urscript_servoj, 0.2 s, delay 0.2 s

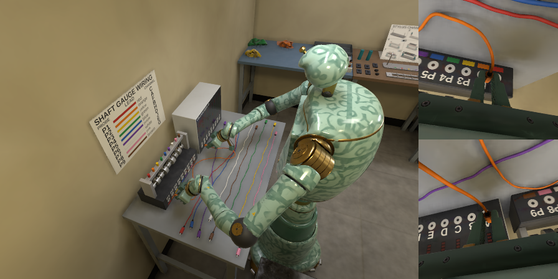R joints 48 17 -70 88 35 -87 94, 549 -58 68, 65 1 -76, 0 100 1, 13. L joints 39 50 -59 96 41 -61 69, 551 306 61, 64 1 -76, -1 100 1, 13. Torso joints 424. Base. Camera 121 799 1014, 32 -65 -68, -92 -40 -5
servoj([0.8324, 0.2990, -1.2247, 1.5400, 0.6089, -1.5105, 1.6350]) # right
rq_move(225) # right
servoj([0.6881, 0.8679, -1.0220, 1.6716, 0.7183, -1.0648, 1.2129]) # left
rq_move(225) # left
set_torso([0.424])
set_base([0.000, 0.000, 0.0000])

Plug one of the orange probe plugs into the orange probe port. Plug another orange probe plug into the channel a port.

servoj([0.8198, 0.3110, -1.2377, 1.4841, 0.5738, -1.4134, 1.6062]) # right
rq_move(255) # right
servoj([0.6819, 0.8140, -1.0299, 1.6089, 0.6758, -1.0388, 1.2077]) # left
rq_move(255) # left
set_base([0.000, 0.000, -0.0001])
